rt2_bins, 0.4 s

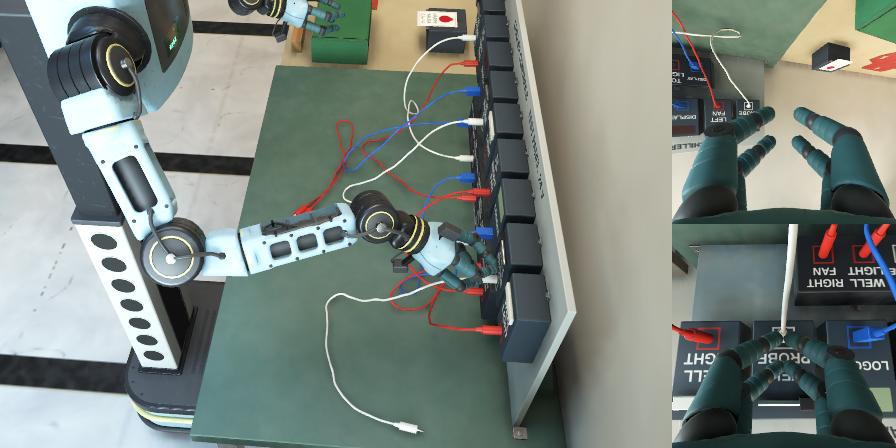R 656 -299 223, 84 0 -54, 1 100 0, 0, tips 19 -8 129, 19 8 129, -19 6 130, -19 -7 130. L 352 422 229, 87 31 -37, -34 94 0, 18, tips 18 18 131, 19 -17 131, -19 -17 131, -19 17 131. Base. Camera 466 -966 1112, -5 64 -76, 100 8 0

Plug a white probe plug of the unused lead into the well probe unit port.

0 122 128 128 128 128 128 255 128 130 127 128 124 126 128 125 126 128 132 126 128 128 128 128 128 128 211 128 128 128 128 128 128 128 128 128 128 128 128 128 128 128
